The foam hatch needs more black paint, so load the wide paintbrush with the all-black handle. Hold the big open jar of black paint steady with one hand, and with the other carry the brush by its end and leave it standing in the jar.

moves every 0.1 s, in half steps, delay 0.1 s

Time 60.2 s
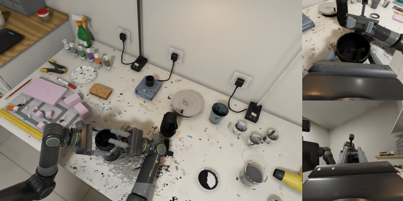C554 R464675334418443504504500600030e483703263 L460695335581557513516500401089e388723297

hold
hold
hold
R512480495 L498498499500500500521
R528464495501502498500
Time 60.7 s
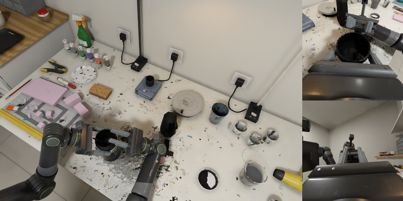C554 R464675334418443504504500600030e484702264 L460695335581557513516500401089e388723297

R543458487501508494500
R553460478499516490500
R557466470498522487500
R554476468497524485500
R553482469495524484500 L499498497
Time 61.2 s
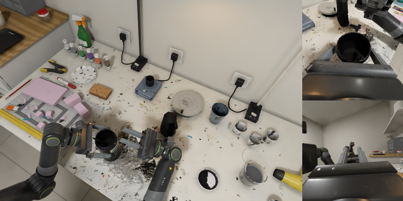C554 R478665330414451515518500598030e493704257 L460695335581557513516500401110e388723297

R549482472495524484500 L495496497
R540486476498520487500 L475482496
R528488481499514490500 L452466492
R512492491 L431450488
R502496496 L417442485
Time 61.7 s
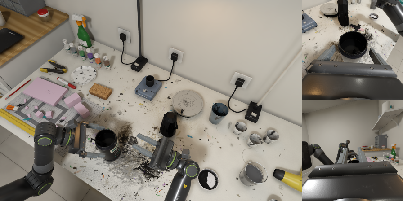C554 R490661324413463532535500594030e505707245 L453690334581557513516500401110e384722301

R496498498500500500500 L412440487500500500500
L415440486
L428448486
L447460489
L472478494
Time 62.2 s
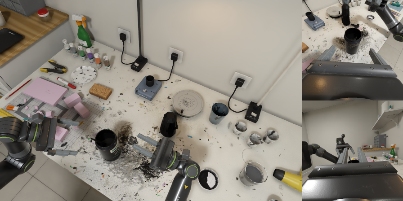C554 R489661324413463533535500594030e506707244 L432675331581557514517500401110e363712319

L490492497
hold
hold
hold
hold
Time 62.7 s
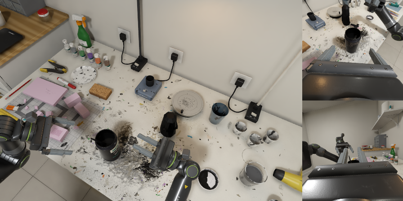C554 R489661324413463532535500594030e505707244 L430673330581557513516500401110e358709322

hold
L501500498
hold
hold
L498498499
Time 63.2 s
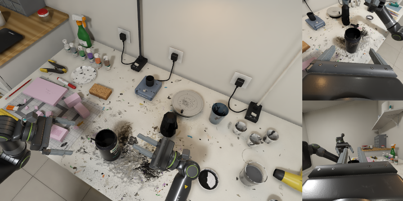C554 R489661324413463532535500594030e505707244 L430674330581557513516500401110e358709322

hold
hold
hold
hold
hold
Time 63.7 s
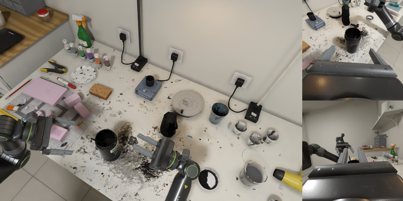C554 R489661324413463532535500594030e505707244 L430674330581557513516500401110e358709322

hold
hold
hold
hold
hold
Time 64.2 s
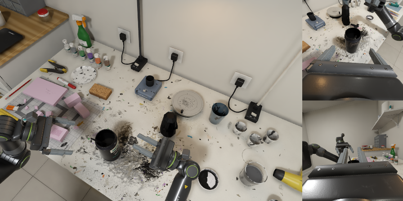C554 R489661324413463532535500594030e505707244 L430673330581557513516500401110e358709322

hold
hold
hold
hold
hold
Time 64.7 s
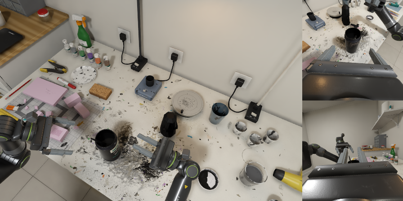C554 R489661324413463532535500594030e505707244 L430673330581557513516500401110e358709322

done
